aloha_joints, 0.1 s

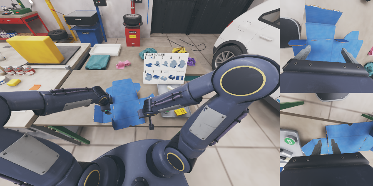R joints -26 17 1 140 -58 29 76, 319 -120 984, 28 1 -96, -1 100 0, 32. L joints -15 23 6 119 -50 37 -31, 436 118 1019, 33 0 -95, 95 1 33, 106. Torso joints 580. Base. Camera 46 -17 1588, 61 -14 -78, -23 -97 0
[-0.264, 0.400, 0.113, 2.084, -0.877, 0.642, -0.545, 0.97, -0.457, 0.292, 0.009, 2.448, -1.016, 0.513, 1.331, 0.29, 0.580, 0.000, 0.000, 0.000]

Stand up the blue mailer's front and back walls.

[-0.264, 0.401, 0.113, 2.084, -0.876, 0.642, -0.544, 0.97, -0.457, 0.289, 0.009, 2.452, -1.016, 0.512, 1.331, 0.29, 0.580, 0.000, 0.000, 0.000]
